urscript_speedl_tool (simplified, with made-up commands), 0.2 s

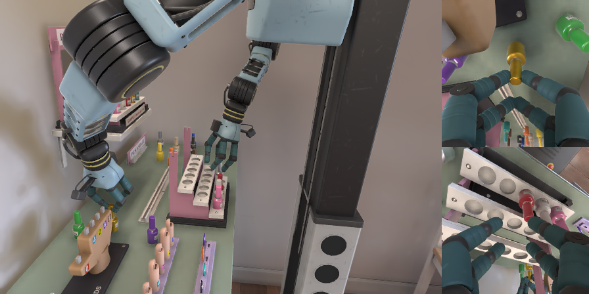R 7 378 812, -28 95 -14, 44 0 -90, 29, tips 18 -23 131, 19 22 131, -19 22 131, -19 -22 131. L -238 420 648, 11 94 32, -95 0 31, 8, tips 19 12 130, 19 -12 130, -19 -6 128, -19 4 128. Base. Camera 511, 2 37 93, 100 -6 0

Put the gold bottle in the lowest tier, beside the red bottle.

right: speedl(in_tool([0.082, -0.239, -0.027, 0.01, 0.37, -0.01]), a=5)
right: rq_move(190)
right: set_thumb([0.000, 0.000, 0.000])
right: set_index([0.000, 0.000, 0.000])
right: set_middle([0.000, 0.000, 0.000])
right: set_ring([0.000, 0.000, 0.000])
left: speedl(in_tool([-0.076, -0.119, -0.160, 0.07, -0.09, 0.04]), a=5)
left: rq_move(255)
left: set_thumb([0.000, 0.000, 0.000])
left: set_index([0.000, 0.000, 0.000])
left: set_middle([0.000, 0.000, 0.000])
left: set_ring([0.000, 0.000, 0.000])
set_base([0.000, 0.000, 0.00])
